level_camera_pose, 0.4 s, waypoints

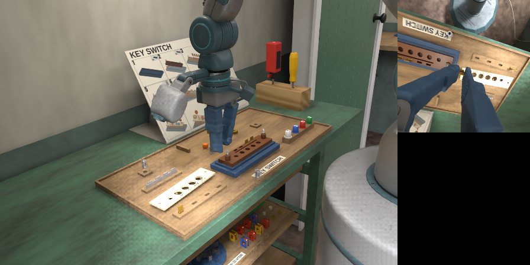R 23 346 715, -1 100 -2, -68 -2 -73, 10. Camera 442, -2 40 92, 100 6 0
R506587429499600498432498427010

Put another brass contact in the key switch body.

R518586449500600500432500427007
